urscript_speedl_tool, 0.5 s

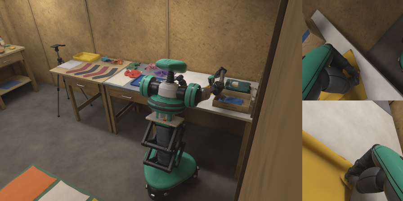R 569 1132 2063, 0 100 0, -70 0 71, 0, tips 12 46 123, 21 48 125, 1 52 128, -12 47 121, -28 49 109. L 288 1132 1801, 2 100 3, -72 -1 69, 0, tips 13 -40 125, 17 -51 125, 6 -45 63, -10 -43 56, -22 -42 51. Base. Camera 1164, -3 53 85, 100 5 0

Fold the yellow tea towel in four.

speedl(in_tool([-0.001, -0.006, 0.013, 0.00, 0.00, 0.00]), a=5) # right
rq_move(254) # right
set_thumb([0.000, 0.000, 0.000]) # right
set_index([0.000, 0.000, 0.000]) # right
set_middle([0.000, 0.000, 0.000]) # right
set_ring([0.000, 0.000, 0.000]) # right
set_little([0.000, 0.000, 0.000]) # right
speedl(in_tool([0.002, -0.004, 0.014, 0.00, 0.00, 0.00]), a=5) # left
rq_move(255) # left
set_thumb([0.000, 0.000, 0.000]) # left
set_index([0.000, 0.000, 0.000]) # left
set_middle([0.000, 0.000, 0.000]) # left
set_ring([0.000, 0.000, 0.000]) # left
set_little([0.000, 0.000, 0.000]) # left
set_base([0.000, 0.000, 0.000])
